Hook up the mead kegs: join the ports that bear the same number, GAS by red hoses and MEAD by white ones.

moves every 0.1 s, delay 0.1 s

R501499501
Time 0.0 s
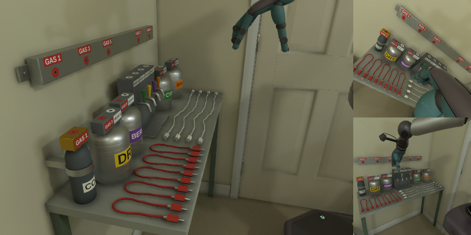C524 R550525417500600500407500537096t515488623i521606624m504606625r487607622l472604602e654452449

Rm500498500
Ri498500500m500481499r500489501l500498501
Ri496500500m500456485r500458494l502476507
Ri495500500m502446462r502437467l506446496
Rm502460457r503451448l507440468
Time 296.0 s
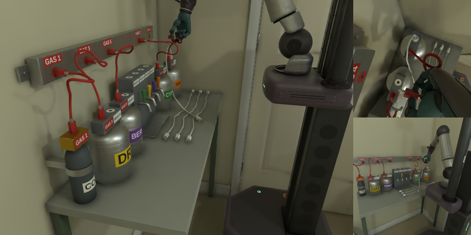C524 R495543573449561439522578559001t518537605i518561606m506545563r490543556l478542551e572461522

R476500505499499498500
R470500506
R467500507
R468499507499499499500
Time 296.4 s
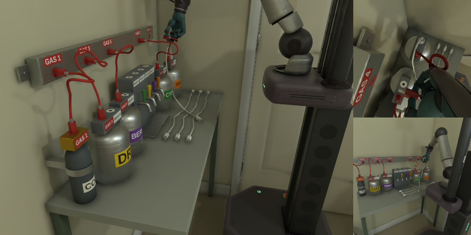C524 R488543574450561438523578559001t518537605i518561606m506545563r490543556l478542551e568465524

R472499506
R476499505
R483499504500500500500
R488499503
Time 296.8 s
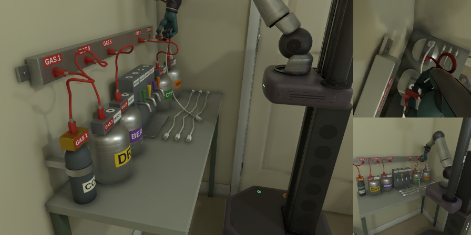C524 R479543576452561438523578558001t518537605i518561606m506545563r490543556l478542551e561470528

hold
hold
hold
hold
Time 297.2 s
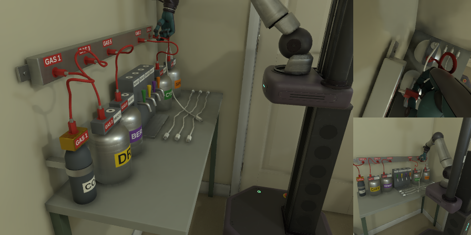C524 R477543577451561438523578558001t518537605i518561606m506545563r490543556l478542551e559472529

R500500499
R499500499
R498499500
R497499500
R496499501
R496499501
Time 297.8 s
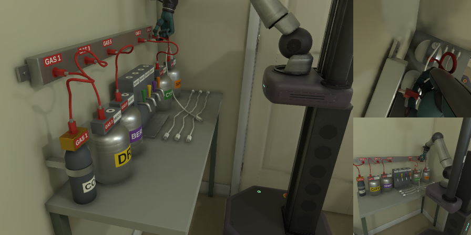C524 R476543577451561438523578559001t518537605i518561606m506545563r490543556l478542551e558473529

R496499501
R497499501
hold
hold
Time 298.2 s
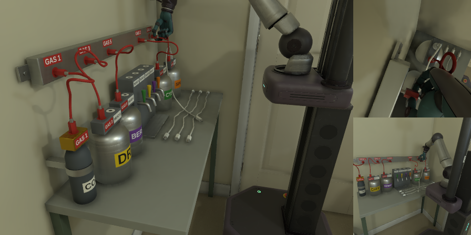C524 R475543578451561438524578558001t518537605i518561606m506545563r490543556l478542551e558474530

hold
R498499500501500502500t504523485i505479487
R497498500502499504500t504525482i505477485
R496498500503499506500
R494497500504499507500t505525482
